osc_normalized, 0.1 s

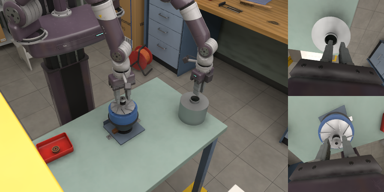R 389 12 188, -1 0 -100, -19 -98 1, 36. L 528 336 150, 0 0 -100, 0 100 0, 21. Base. Camera 1041 -425 886, -57 49 -66, 64 77 2

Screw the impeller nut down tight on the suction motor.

[0.000, 0.001, 0.004, -0.009, 0.002, 0.281, 0.23, 0.000, 0.000, 0.000, 0.000, 0.000, 0.000, 0.55, 0.000, 0.000, 0.000]
